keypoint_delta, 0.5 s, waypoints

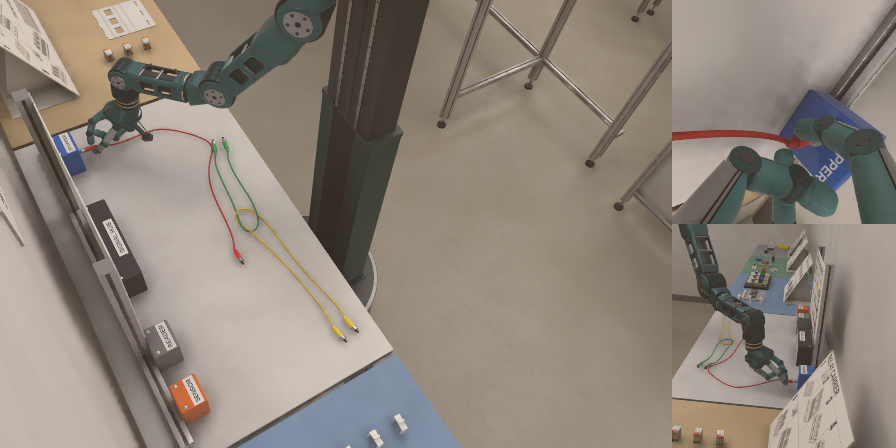R -520 1357 1091, -61 70 -38, -59 -72 -37, 29, tips 0 29 106, 17 10 153, -17 10 153. Base. Camera 2256, 8 84 54, 100 -10 0

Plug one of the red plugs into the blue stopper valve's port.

R500500500486483491514517509t500500500i489494499m511494499 B500500500
